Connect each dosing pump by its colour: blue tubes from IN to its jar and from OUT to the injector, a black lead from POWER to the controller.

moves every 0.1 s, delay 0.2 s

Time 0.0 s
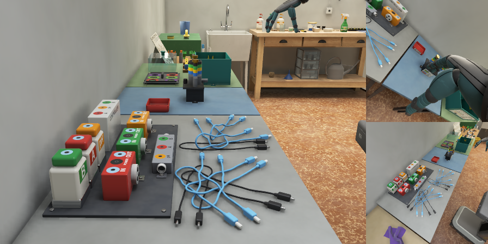C519 R593520578500600500402500518080t513490603i518589604m503590605e666487515

hold
B503502501
B510506504
R498500500 B520512508
B530519512
B539524515
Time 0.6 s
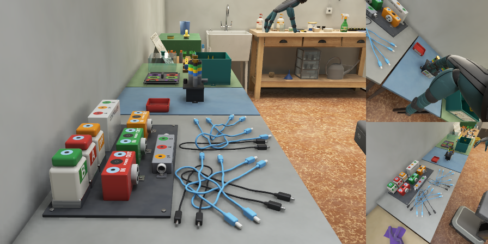C519 R588520575500600500401500517080t513490603i518589604m503590605e661487513

B546529517
B552532520
B555535521
B557536522
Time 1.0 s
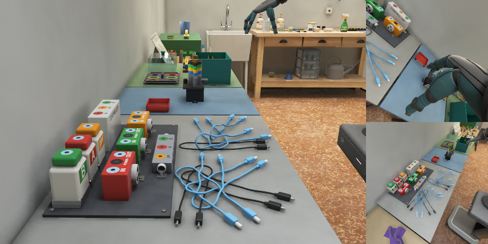C519 R564520562500600500401500512080t513490603i518589604m503590605e640487503

B557535522
B555534521
B550531520
B544528517
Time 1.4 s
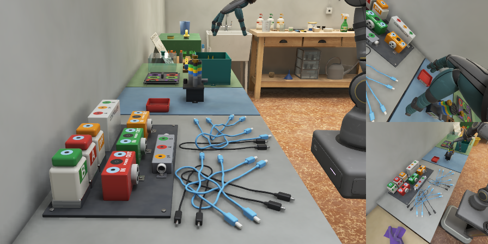C519 R534520543500600500400500505080t513490603i518589604m503590605e614487489

B537523514
B528517511
B518511508
B508505503
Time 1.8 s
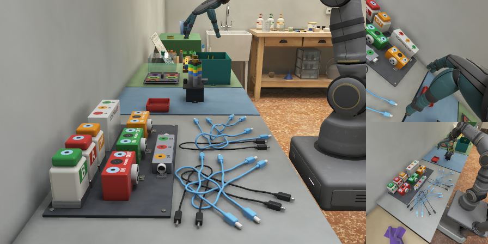C519 R514520528500600500400500501080t513490603i518589604m503590605e597487479

hold
hold
hold
hold
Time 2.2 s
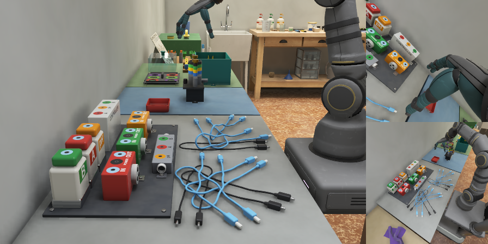C519 R512520527500600500400500501080t513490603i518589604m503590605e595487477

R502496498499492499500t500502501i500498501m500498500
R506494496497483497500t500507501i500493501m500492500
R513496491495472495500t500511501i500489501m500488500
R521503486494465494500t500512500i500488500m500488500
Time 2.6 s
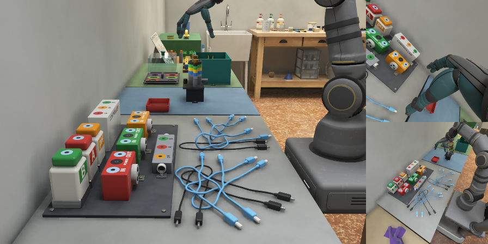C519 R513519526501600499400501494080t513492604i518586605m503587605e594487478

R532513478493460493500t500512500i500489500m500488500
R541524472493459493500t500512500i500489500m500488500
R547536468493459493500t500513500i500488500m500488500
R550545465493461494500t500512500i500489500m500488500
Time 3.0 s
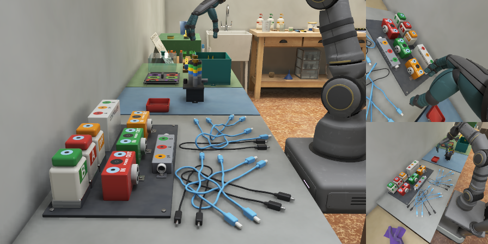C519 R522522521509599495410506457053t513506604i518572606m503572605e592488481

R550552465493463494500t500506500i500497500m500498500
R549558466493466494500t501521495i500488497m500493498
R546563468494468494500t500501500i500497500m500497500
R542567470494469494500t501509498i500492499m500495499
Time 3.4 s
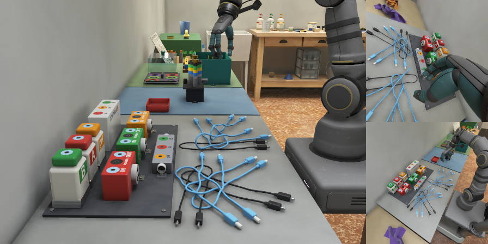C519 R537537510517598494435507425031t513519604i518562605m503563605e597487478

R538570473495469494500t500493502i500503501m500500501
R534573476495468494500
R529575479495467494500
R524575482494467494500
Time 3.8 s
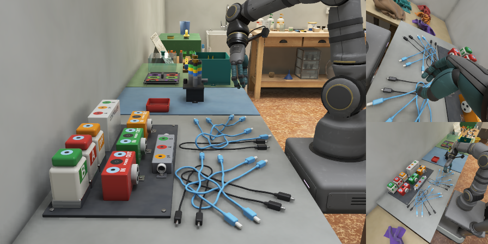C519 R550558502525597495463505407025t513521604i518558605m503560605e597487477

R517568487495472495500
R511558491496479496500
R506538495498487498500
R503521497
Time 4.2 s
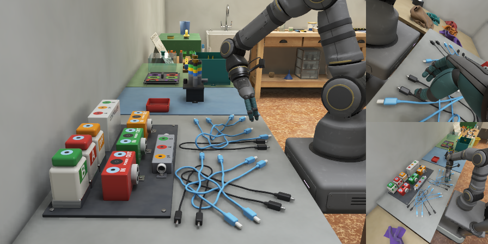C519 R556580497532595499494501400028t513519605i518560605m503560605e588490483

hold
hold
hold
hold
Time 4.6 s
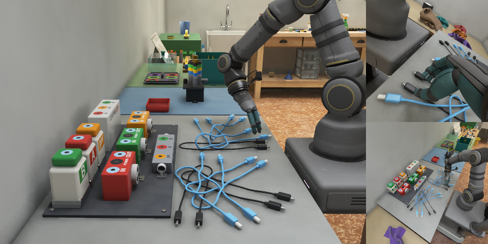C519 R557585496533595500500500400028t513519605i518560605m503560605e585491485

hold
hold
R499499501
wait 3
R502510501500501500500
R504520501500502499500
R504526501
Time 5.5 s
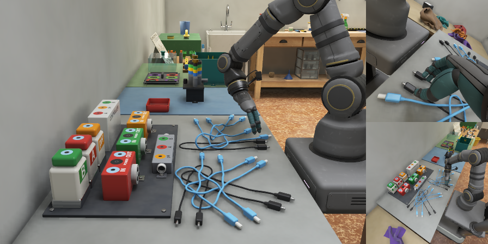C519 R557585497532595500499500400028t513519605i518560605m503560605e585492485

R502525501
R501520501
R500514501
R500509500
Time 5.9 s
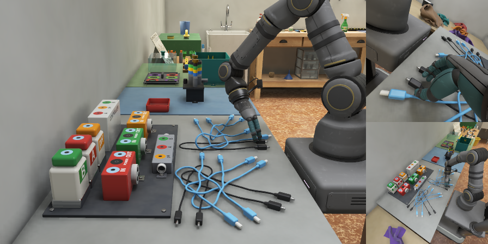C519 R558593497533594499498500400028t513519605i518560605m503560605e582494489

hold
Rt499499500
R500503500
hold
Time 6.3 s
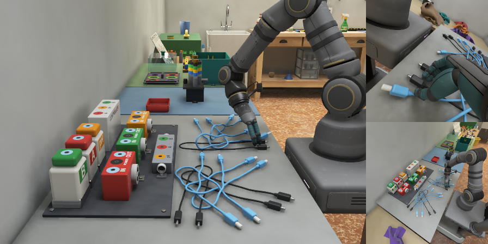C519 R558594497533594500498500400028t514519604i518560605m504560605e581494489

hold
R500501500t498499500
R500500500
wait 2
Rt498499500
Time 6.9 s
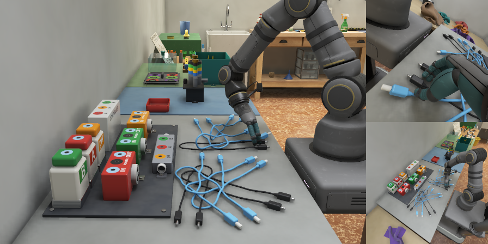C519 R558594497533594500498500400029t513519604i518560605m504560605e582494489

hold
Rt497499500
hold
Rt498502500i500498500m500497500
Rt499504500i500496500m500495500
Rt500504500i500496500m500495500
Rt500505500i500496500m500495500
Ri500496500m500495500
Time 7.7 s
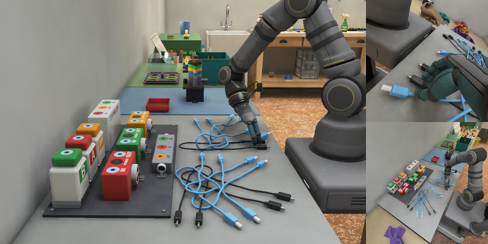C519 R558594497533594500498500400025t513520604i518558605m504557605e582494489

Rt499505500i500496500m500495500
Rt499505500i500496500m500495500
Rt499505500i500496500m500495500
Rt499506500i500495500m500495500
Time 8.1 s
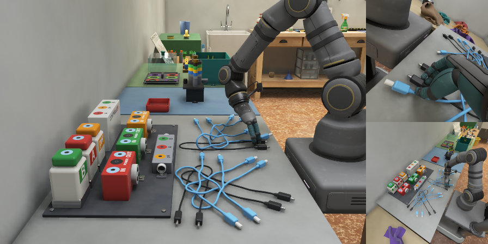C519 R558594497533594500498500400017t514522605i518553605m504551605e582494489

Rt499507499i500495500m500494499
Rt499508499i500495500m500494500
Rt499503499i500500499m500496500
Rt499510498i500496499m500498499
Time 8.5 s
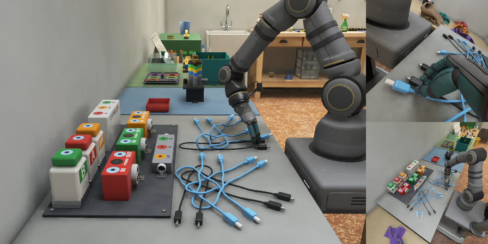C519 R558594497533594500498500400010t514525605i518549606m504546605e582494489

Rt500517495i499491497m500496497
R500500500t500521493i499488496m500494496
R499492500
R496483500501500500500
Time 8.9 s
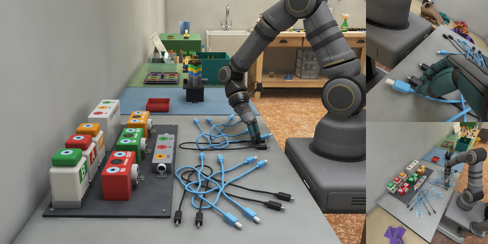C519 R558594497533594500498500400008t514526605i518548606m503545605e582494489

R491474500507500501500
R487469499515499503500
R484471498524497507500
R484475497531494511500
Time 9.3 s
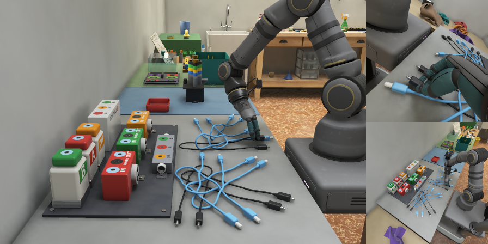C519 R557589497533594503498504400007t514527605i518548606m503544605e585492485

R483479497534491515500
R483482498534488518500
R480483499533486521500
R477484499532486523500
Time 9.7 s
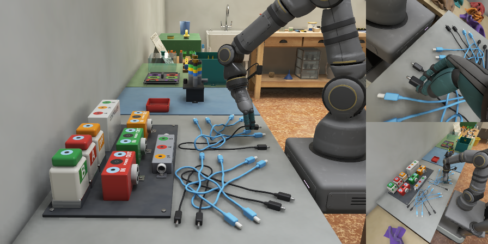C519 R552581497521592534502535406007t513527605i518548606m503544605e596486473

R470482500531488526500
R461481502529490529500
R450479504526492532500
R441478505521494535500
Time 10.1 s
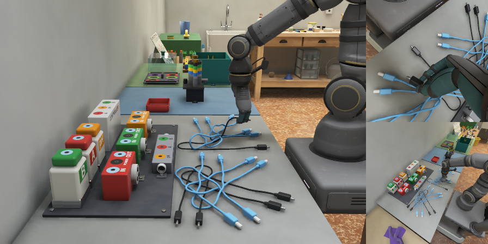C519 R543576498493576565501565424007t513527605i518548606m503544605e608485464

R433478506515496537500
R427479507508496537500
R423481508502496537500
R422484509496495536500
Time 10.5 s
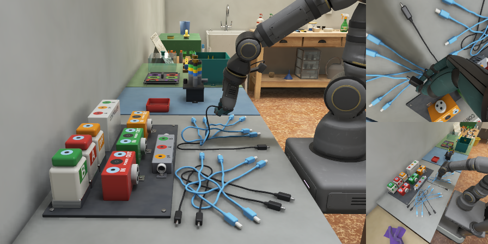C519 R525569501465551579479577440007t513527605i518548606m503544605e609485463

R428487509492494532500
R435490509489494528500
R440492510488493526500
R439495511483490525500e466513549
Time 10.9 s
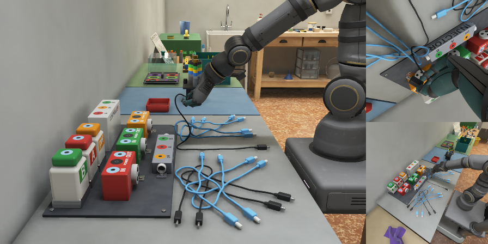C519 R501563503445537575456563436007t513527605i518548606m503544605e599485469

R437497511478486526500
R440500512474484524500
R448501512473482521500
R461503511475481515500
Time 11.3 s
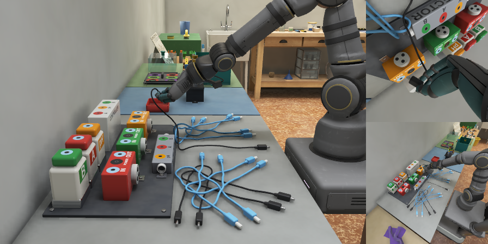C519 R481562504429532562450538422007t513527605i518548606m503544605e588490485

R474506511478481510500
R484512510483483506500
R490516507488486503500
R494514504493490501500
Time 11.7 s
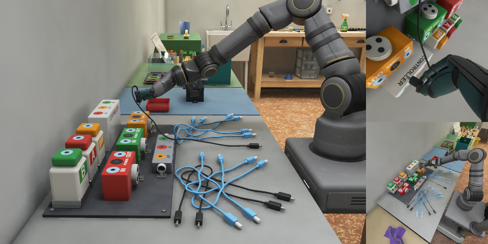C519 R468562506413533538463508408007t513527605i518548606m503544605e583502503

hold
hold
hold
hold
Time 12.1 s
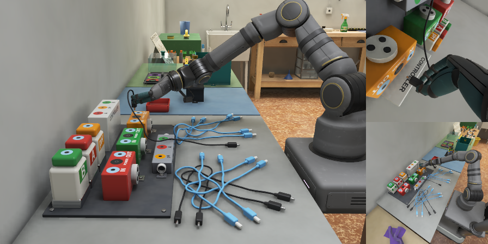C519 R466566507409534526473500404007t513527605i518548606m503544605e580506507

hold
R502505499499500500500
R505509498498500501500
R505511498
R503510499
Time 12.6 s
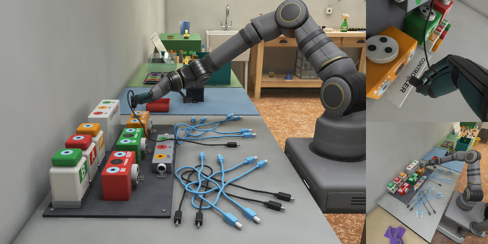C519 R467567507409534525473499404007t513527605i518548606m503544605e580507508

R501510499
R500511499
R500511500
R500510501
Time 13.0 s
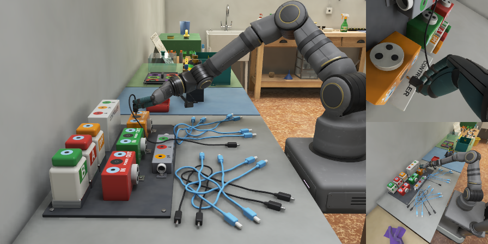C519 R468570507409534525473498404007t513527605i518548606m503544605e580509509

R500512502
R500515503
R500518504
R499519505
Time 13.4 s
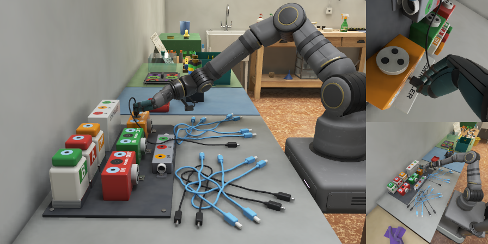C519 R468573506409533524473498404007t512527605i517548606m502545605e579510510

R500516505
R500514504
R499507502
R498499500
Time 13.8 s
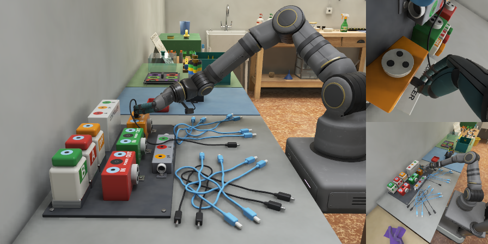C519 R468574507408531524474497403007t511527605i517548606m502546605e579512511

R498496500
R498495500
R498495500
hold
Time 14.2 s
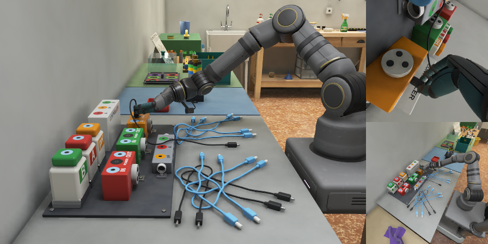C519 R468574507409533524473498404007t512527605i517548606m502545605e579510510

hold
hold
hold
Rt501516495i499490496m501495498
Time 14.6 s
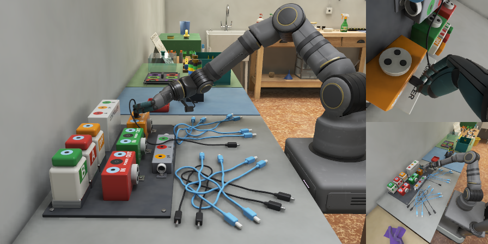C519 R468573507409534525473498404007t513527605i518548606m503545605e579510510

Rt500508497i500497498m501502499
Rt500498499i500505499m501509500
Rt499495500i500508500m500511500
Rt499494500i500508500m500510500
Rt499495500i500505500m500505500
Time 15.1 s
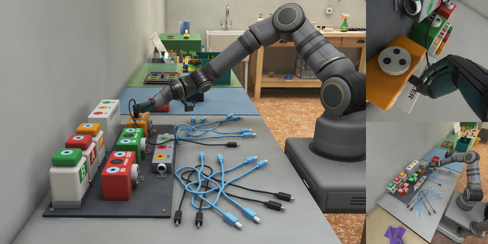C519 R468572507409533525473498404014t514525604i518552605m503552605e579509509

R500501500t499498500
hold
Rt500501500
Ri500499500
hold
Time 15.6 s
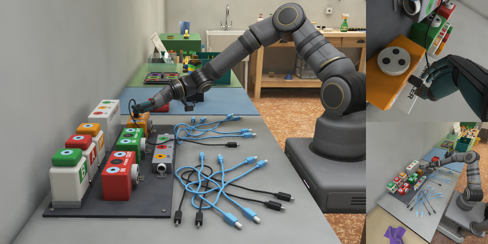C519 R468573506409534525473498404022t513522605i518557605m503557605e579509509

hold
R505497498t500496500i500504500m500503500
R511494497i500504500
R520489494m500503500
R526485493501501499500e522478490
R528483491506506496500e525469478
